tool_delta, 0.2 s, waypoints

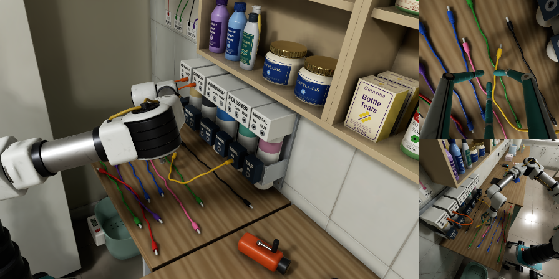R -117 720 985, 16 95 28, 92 -4 -38, 27, tips 0 -21 200, 17 10 200, -17 10 200. Base. Camera 780, 4 54 84, 100 -8 0

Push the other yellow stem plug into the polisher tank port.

R535496521510497480500t500500500i500500500m500500500 B500500500
